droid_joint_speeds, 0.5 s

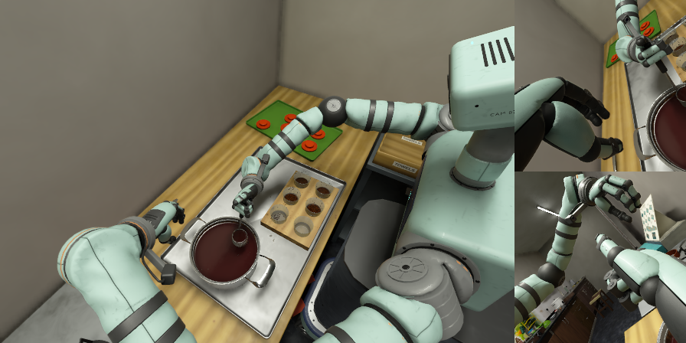R joints 102 12 -105 60 27 73 118, 408 221 254, -88 45 11, 46 87 15, 0, tips 54 80 67, 19 38 47, 4 38 45. L joints 59 83 -21 84 153 -98 -19, 521 358 308, 10 -14 -98, -37 91 -17, 27, tips 12 -19 105, 17 -58 105, 4 -59 105. Torso joints 202. Base. Camera 238 466 772, 36 -54 -76, -84 -54 -2

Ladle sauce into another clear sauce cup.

[0.00, 0.00, 0.00, 0.00, 0.00, 0.00, 0.00, 1.00, 0.000, 0.000, 0.000, 0.000, 0.000, 0.000, 0.000, 0.000, 0.000, 0.00, 0.00, 0.00, 0.00, 0.00, 0.00, 0.00, 0.67, 0.000, 0.000, 0.000, 0.000, 0.000, 0.000, 0.000, 0.000, 0.000, 0.000, 0.000, 0.000, 0.000]
